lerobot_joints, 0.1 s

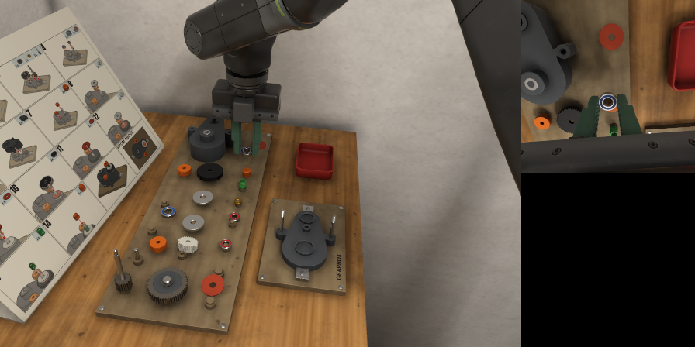R joints -6 56 63 0 61 48, 686 3 46, 0 0 -100, -67 -75 0, 22. Torso joints 495. Camera 128 360 498, 65 -45 -61, -56 -83 2
{"j1.pos": -6.2, "j2.pos": 55.9, "j3.pos": 62.7, "j4.pos": 0.0, "j5.pos": 61.3, "j6.pos": 48.0, "grip.pos": 20, "t1.pos": 494.8}

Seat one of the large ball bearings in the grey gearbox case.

{"j1.pos": -7.5, "j2.pos": 49.5, "j3.pos": 71.4, "j4.pos": 0.1, "j5.pos": 59.1, "j6.pos": 49.3, "grip.pos": 13, "t1.pos": 494.8}
